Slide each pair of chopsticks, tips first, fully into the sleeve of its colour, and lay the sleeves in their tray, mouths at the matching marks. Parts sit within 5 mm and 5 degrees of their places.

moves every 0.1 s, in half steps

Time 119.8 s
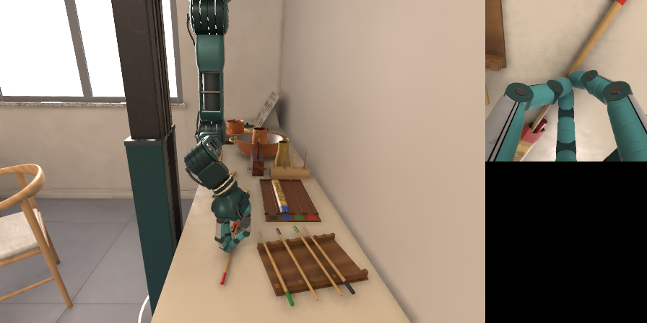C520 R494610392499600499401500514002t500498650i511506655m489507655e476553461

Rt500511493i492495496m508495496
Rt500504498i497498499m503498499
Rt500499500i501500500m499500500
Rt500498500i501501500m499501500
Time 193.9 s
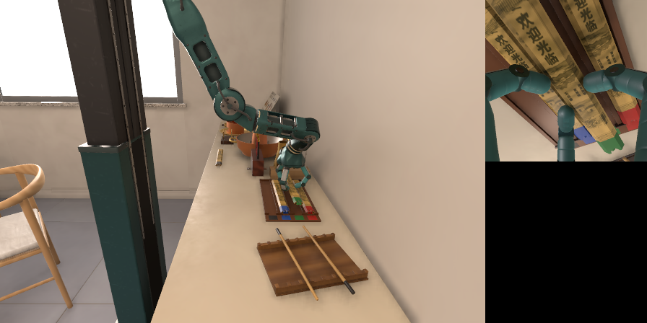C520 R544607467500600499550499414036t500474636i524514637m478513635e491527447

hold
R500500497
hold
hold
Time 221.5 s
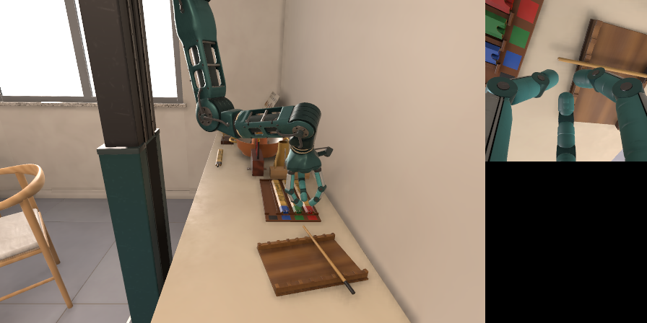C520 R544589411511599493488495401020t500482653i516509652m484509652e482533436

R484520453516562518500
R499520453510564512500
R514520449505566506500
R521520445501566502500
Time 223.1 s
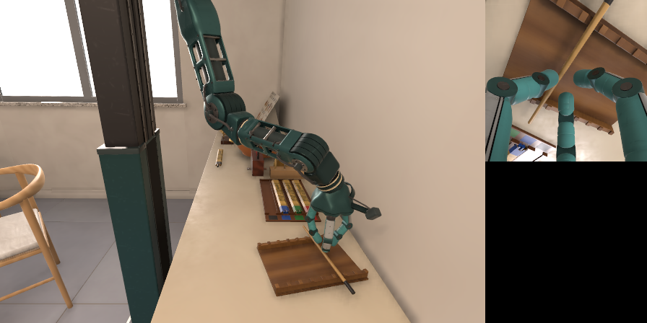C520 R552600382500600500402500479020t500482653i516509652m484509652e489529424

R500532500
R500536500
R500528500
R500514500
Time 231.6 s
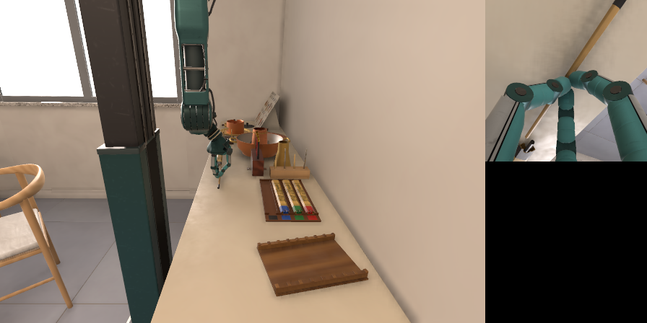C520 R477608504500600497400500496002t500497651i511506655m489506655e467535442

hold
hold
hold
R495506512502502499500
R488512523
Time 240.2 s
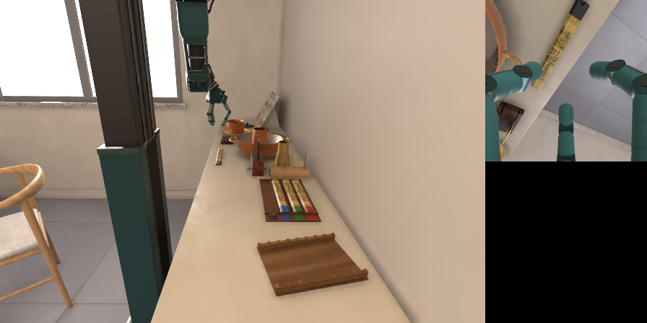C520 R470565569500600499400500497057t500463652i532518652m468518653e460513503

hold
Rt500493502i506504502m494504501
Rt500482504i519511504m481511504
Rt500467503i530518502m469518502
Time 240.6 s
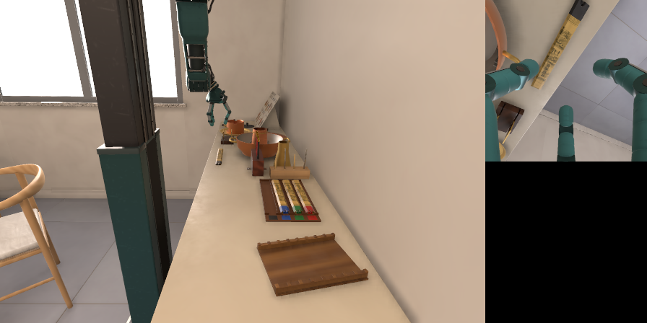C520 R469565569500600499400500497074t500455655i539523655m461523655e460513503

Rt500461498i532519498m468519498
Rt500475497i523513496m477513496
Rt500486497
Rt500494498
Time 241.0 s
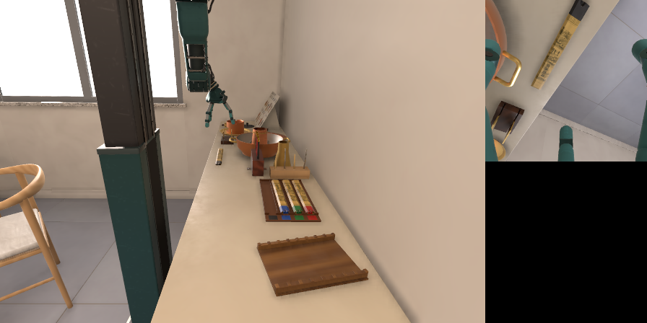C520 R470565569500600499400500497148t500418654i571541653m428541653e460513503

hold
Rt500499499
R500502500t500501500
R500508500e500508500
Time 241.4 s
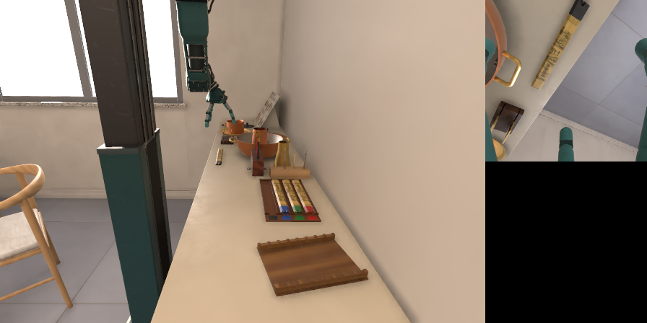C520 R470566569500600499400500497148t500415652i573542653m427542653e460513503

R500520500e500520500
R500534500e500534500
R500546500e500542500
R500556500e500546500
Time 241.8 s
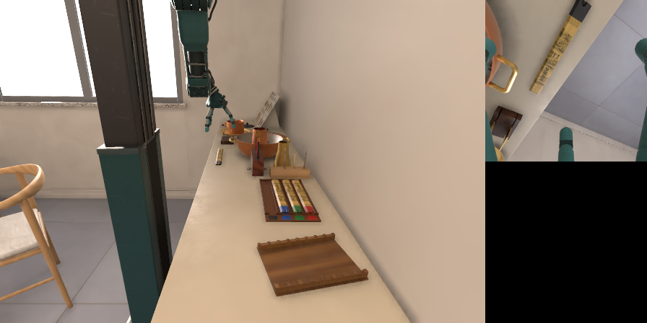C520 R469572569500600499400500497148t500416652i573542653m427542653e460519503

R500550500e500546500
R500546500e500546500
R500542500e500546500
R499544498e500546500
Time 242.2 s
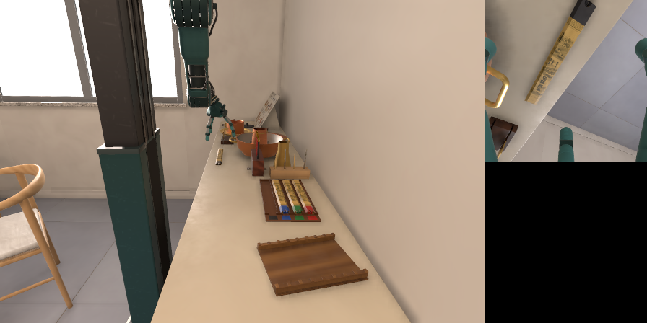C520 R469583569500600499400500497148t500416652i573542653m427542653e460528504

R500544500e500544500
R500544500e500544500
R500544500e500544500
R500544500e502544499
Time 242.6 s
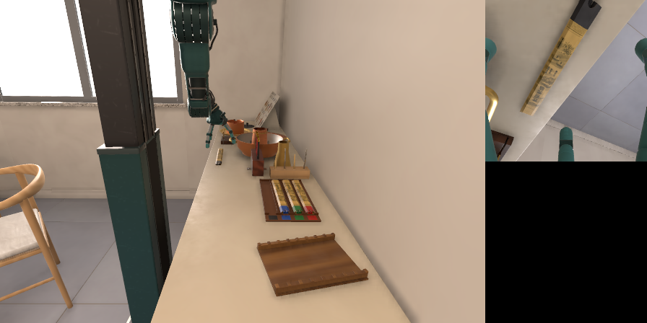C520 R469592569500600499400500497148t500416652i573542653m427542653e460538504

R500538500e500544500
R502526499e500540500
hold
hold
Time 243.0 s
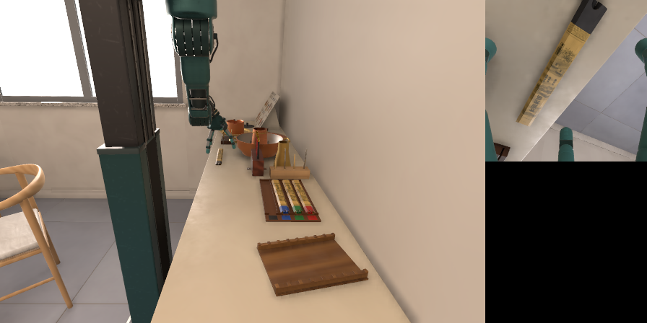C520 R470598569500600499400500497148t500416652i573542653m427542653e460545503

hold
hold
hold
R500504500t500506500i495497500m505497500
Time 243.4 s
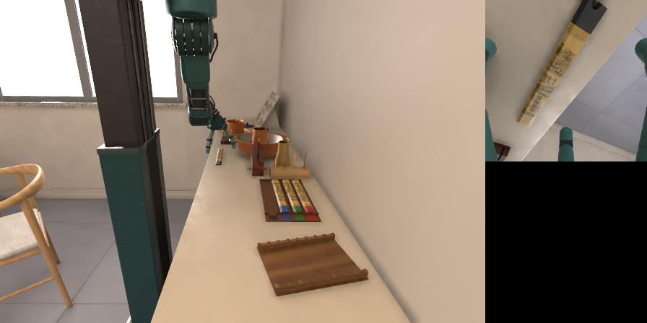C520 R470598569500600499400500497148t500416653i572542653m427542653e460545504

R500506500t500511500i491495500m510494500
R499508498t500511500i490494500
R499506498t500509500i491495500m508495499
R499506498t500506500i491495500m509495500
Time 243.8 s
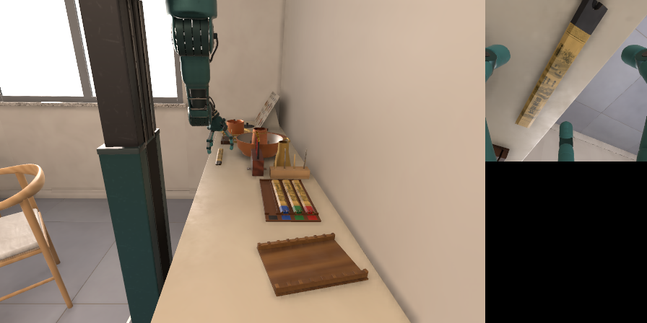C520 R469599569500600499400500497122t500430653i560535653m440535653e460545503

R500506500t500505500i491495500m509495500
R500508500t500505500i491495500m510495500
R500508500t500507500i491495500m509495500
R500506500t500508500i490494500m509495500
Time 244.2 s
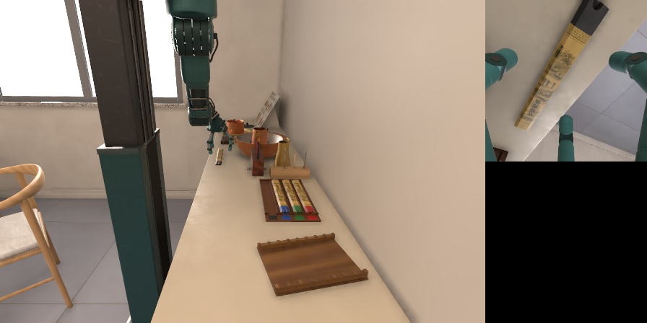C520 R469601569500600499400500497100t500438653i549528653m451528653e460545503

R500506500t500508500i490494500m510494500
R500506500501500502500t500508500i490494498m510494499
R500506500t500508499i490494492m510494493
R502506499t500508500i490494488m511494488
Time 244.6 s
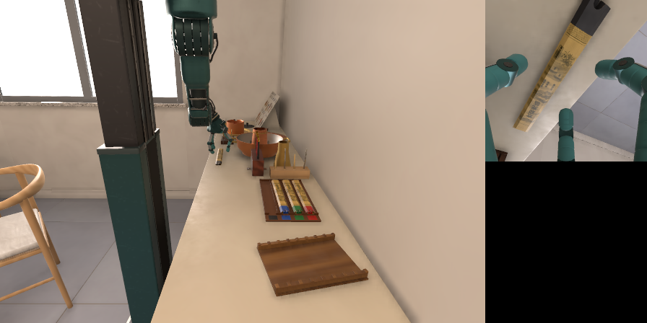C520 R469602569499600500400499497072t500448652i535520648m465520649e460545503

R502506499t500510499i495497493m505497493
R499506498t500512493i497498494m504498493
R499506498t500512489
R500506500t500508495i496498497m504498497
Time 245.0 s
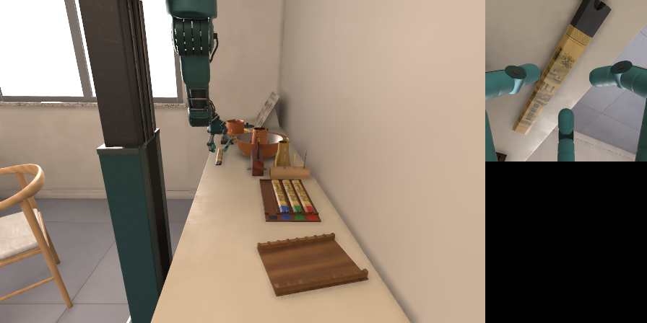C520 R469603569499600500400499497053t500463644i530517640m470517640e460546503

R500506500t500507501i490494495m510494495
R500506500t500500499i501500500m499500500
R500506500t500501495i501501500m499501500
R500506500t500498495i505503502m495503502
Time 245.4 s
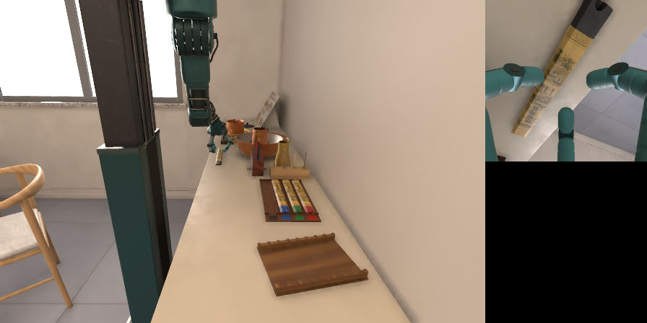C520 R469605569499600500400499497048t500466642i527516638m473516638e460546503

R500504500t500499497
R500504500t500500499m498501501
R500506500
hold
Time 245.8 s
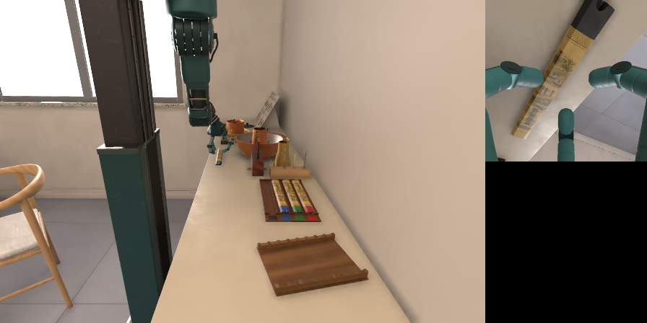C520 R469606569499600500400499497051t500466640i529517639m471517640e460545503

hold
hold
R502518499502500499500
R502536499
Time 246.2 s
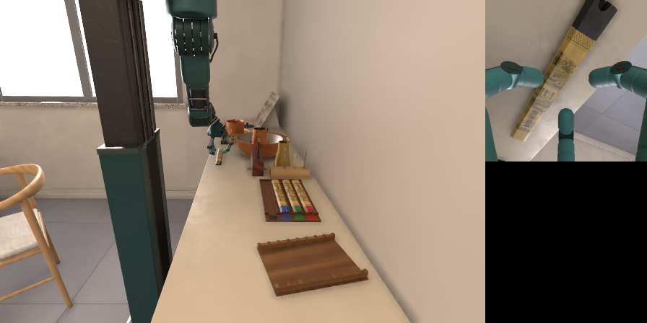C520 R469608569500600500400500497051t500466640i529517639m471517640e460546503

R500538497
R500528500
R500524500
R500520500
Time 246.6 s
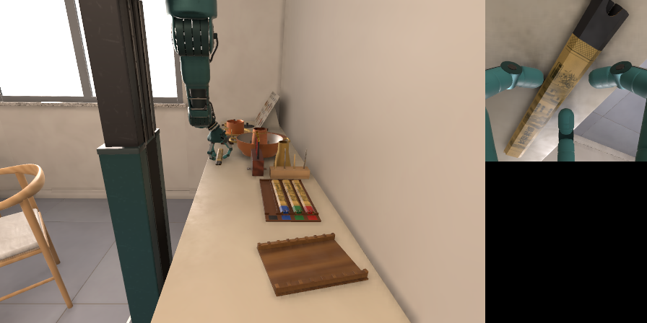C520 R469614569500600500400500497051t500466640i529517639m471517640e460545503

R500512500
hold
hold
R500504500t500503497i498499497m502499497
R500508500t500509497i493496497m507496497
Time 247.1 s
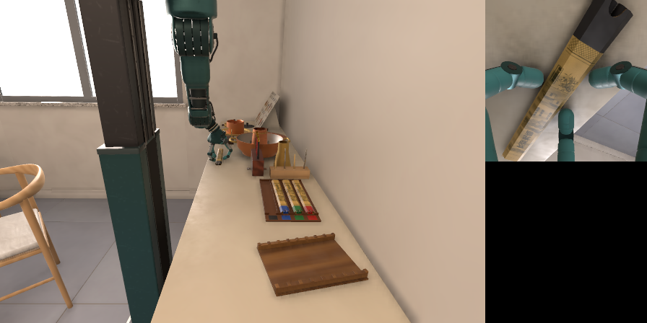C520 R470616569500600500400500497050t500467639i529517639m471517639e460545504

Rt500501499i499500500m501500500
Rt500501499i498499499m502499499
R500502500t500501498i497498498m502499498
Rt500503498i496498497m504498497
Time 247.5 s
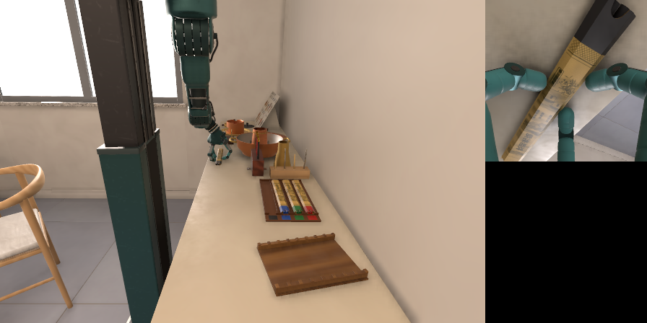C520 R469616569500600501400500497043t500470637i526515636m475515637e460545504

hold
Rt500505498i495497498m504498498
R500496500t500505499i496498499
R502480499
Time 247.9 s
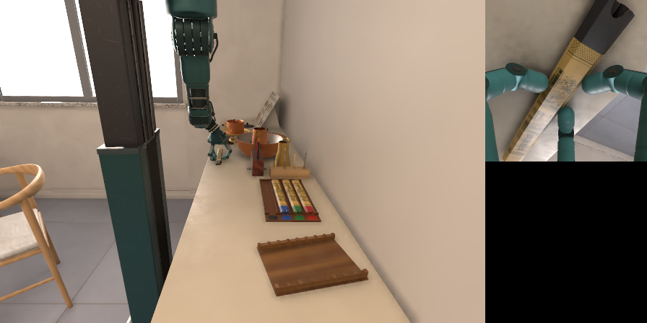C520 R470616569500600500400500497037t500471636i523513635m477513635e460545504

R503460495
R511442488500494497500
R519432476502490496500
R527424467502486496500
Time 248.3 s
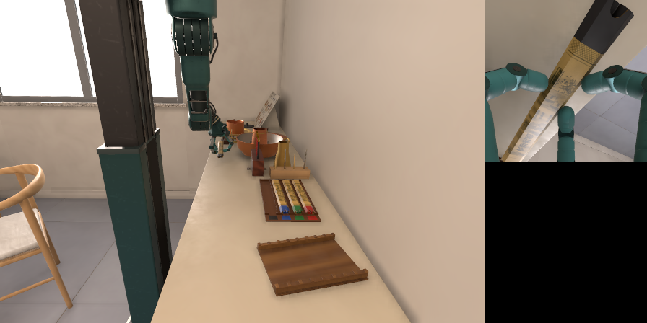C520 R472603566502600502400502492037t500471637i522513635m477513635e461549499

R531418460502484496500
R536412453503482495500
R541408449503480495500
R544406444503478495500
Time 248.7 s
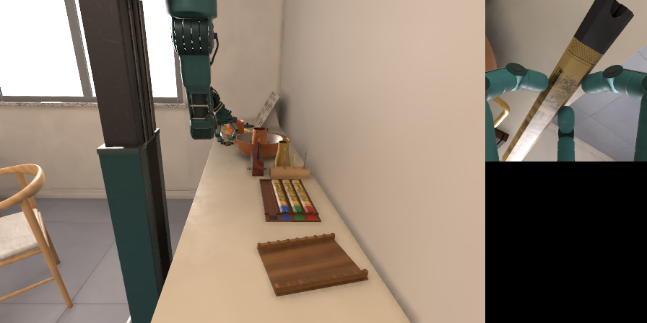C520 R480584556505600505402506479037t500471637i522513635m477513635e463555490

R549406440503476495500
R549408440505474493500
R548414443505476493500
R539432453503482495500
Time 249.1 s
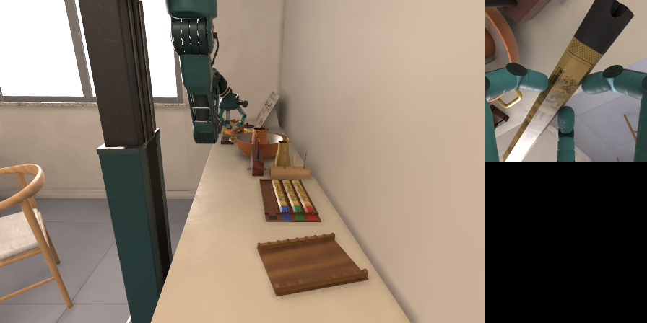C520 R490566544508599510408511463037t500471637i522513635m477513635e467558485

R527452467502486496500
R514474483
hold
hold
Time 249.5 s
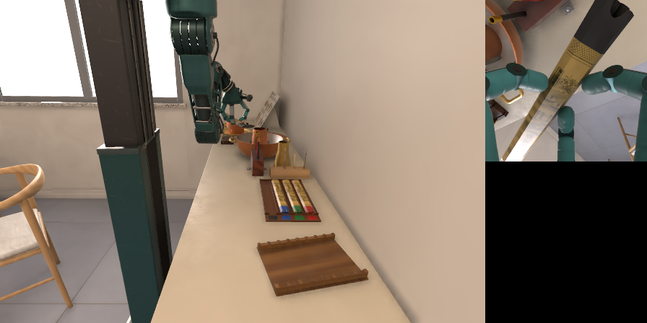C520 R492561540508599511410512458037t500471637i522513635m477513635e469558486

hold
B497500496
B488500483
B475501465
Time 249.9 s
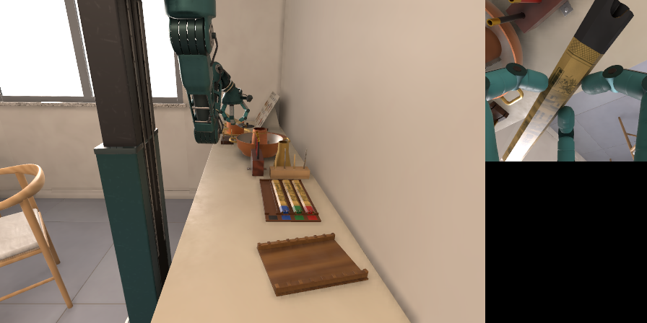C520 R493562539508599510409512461037t500471637i522513635m477513635e468558485

R496498498 B464502446
B455503434
B451503430
B451503430
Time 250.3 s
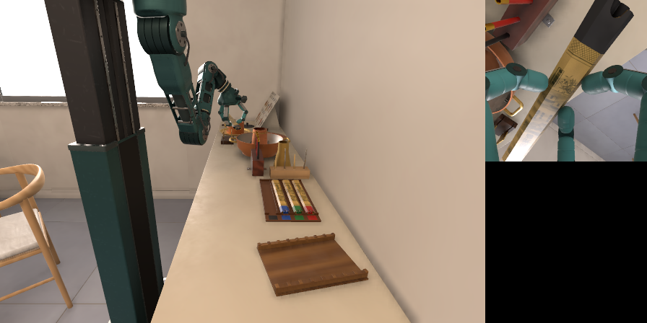C520 R489561529511599509403512478037t500471637i522513635m477513635e457558481

B455503436
B463502447
B474502464
B488501481
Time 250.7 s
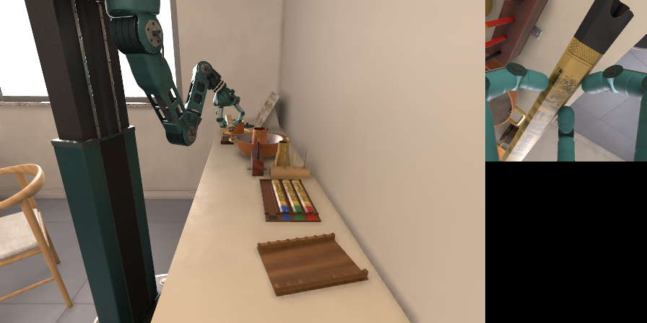C520 R486561523512599507401513492037t500471637i522513635m477513635e447558479

B500501489
R504502499 B510501482
R506502498 B516500464
B522500447
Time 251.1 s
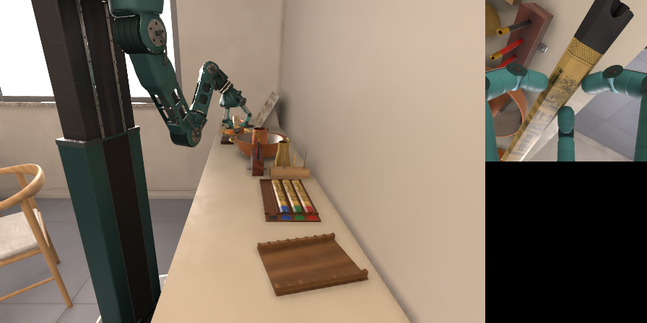C520 R496561516512599506401512499037t500471637i522513635m477513635e451558476

B526499436
B528499429
R503500497 B528499428
B527499432
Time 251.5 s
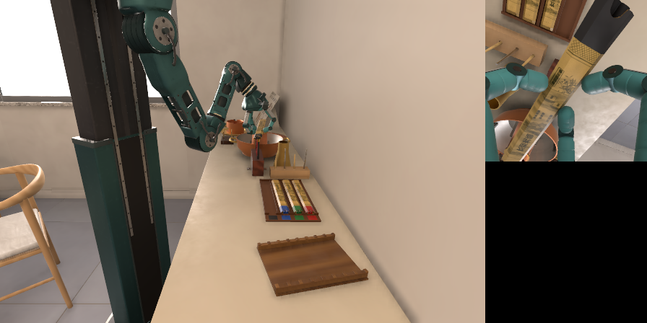C520 R519562494513599504402512518037t500471637i522513635m477513635e466558464

B524499440
B518500452
B512500470
R495498504 B505500487
